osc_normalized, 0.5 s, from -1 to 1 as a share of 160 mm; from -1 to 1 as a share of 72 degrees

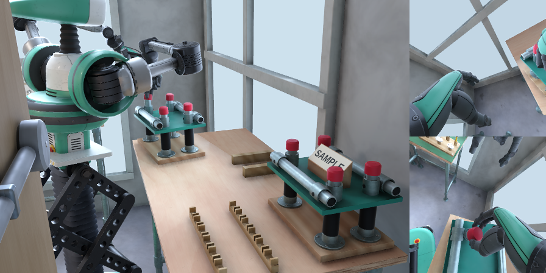R 402 146 218, -22 -16 -96, 63 73 -26, 26, tips 16 26 124, 26 66 126, 6 67 125, -10 41 57, -21 41 52. L 464 350 282, 0 1 -100, -99 16 0, 87, tips 15 4 124, 24 -98 125, 6 -98 125, -10 -41 66, -21 -39 59. Base. Camera -485 -1238 566, 62 72 -32, 75 -66 -3

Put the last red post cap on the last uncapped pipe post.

[-0.017, -0.013, 0.074, 0.091, -0.145, 0.003, 0.76, 0.000, 0.000, 0.000, 0.000, 0.000, 0.000, 0.000, 0.000, 0.000, 0.000, 0.000, 0.000, -0.001, 0.004, -0.008, 0.000, 0.000, 0.000, 0.000, 0.000, 0.000, -0.83, 0.000, 0.000, 0.000, 0.000, 0.000, 0.000, 0.000, 0.000, 0.000, 0.000, 0.000, 0.000, 0.000, 0.000, 0.000, 0.000, 0.000, 0.000]
